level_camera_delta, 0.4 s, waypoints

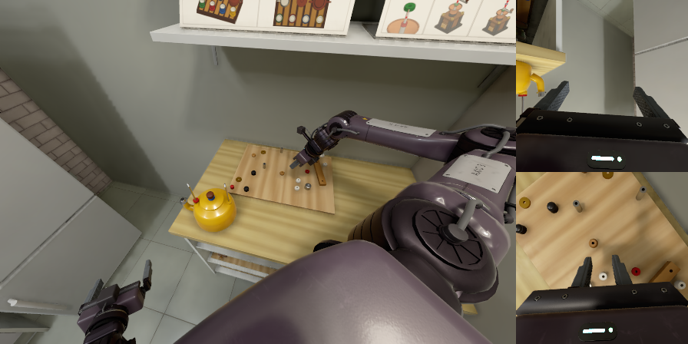R 167 545 539, -31 90 31, 71 0 71, 33. L -381 562 110, -43 47 77, -89 -9 -44, 110. Base. Head -35 48. Camera 648, 0 74 67, 100 0 0

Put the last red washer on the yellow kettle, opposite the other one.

R578545537500510500500 L500500500500500500500 B500500500 E501500
